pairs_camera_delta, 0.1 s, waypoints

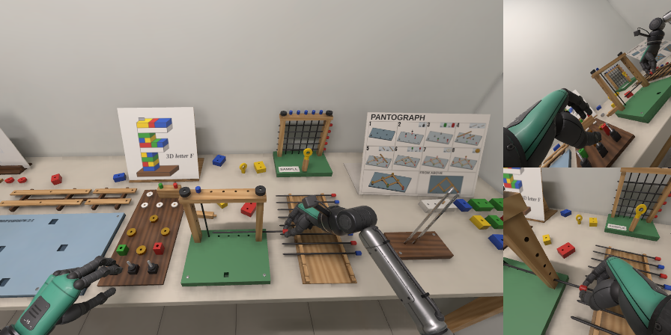R 105 184 619, -53 71 46, 0 -54 84, 1, tips 15 36 124, 16 59 126, 6 45 63, -10 43 56, -22 42 51. L -305 242 460, 34 8 94, -31 95 4, 36, tips 19 -16 126, 21 -67 126, 4 -67 125, -9 -33 68, -20 -33 62. Base. Head 0 35. Camera 1354, 0 -77 -64

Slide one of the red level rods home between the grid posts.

R: position x=-17 y=+0 z=+0 rotation rx=+0.1 ry=+0.0 rz=+0.1 grip=-1 thumb thumb_x=+1 thumb_y=+12 thumb_z=-4 index index_x=+2 index_y=-12 index_z=-4 middle middle_x=+0 middle_y=+0 middle_z=+0 ring ring_x=+0 ring_y=+0 ring_z=+0 little little_x=+1 little_y=-1 little_z=+1 | L: position x=-1 y=+0 z=+0 rotation rx=+0.1 ry=-0.3 rz=+0.0 grip=+1 thumb thumb_x=+0 thumb_y=+0 thumb_z=+0 index index_x=+0 index_y=+0 index_z=+0 ring ring_x=+0 ring_y=+0 ring_z=-1 little little_x=+1 little_y=+0 little_z=+0 | base forward=+0 left=+0 turn_left=+0.0 | head pan=+0.8 tilt=+0.3
